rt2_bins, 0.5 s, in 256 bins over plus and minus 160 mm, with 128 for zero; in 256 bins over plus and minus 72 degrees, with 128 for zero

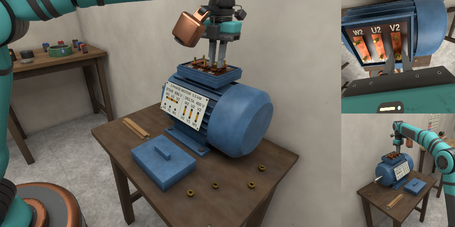R 830 -173 310, 0 0 -100, 31 -95 0, 19. Base. Camera 415 -633 489, 41 75 -52, 88 -48 -1

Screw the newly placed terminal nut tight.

0 128 128 128 128 128 128 181 128 128 128
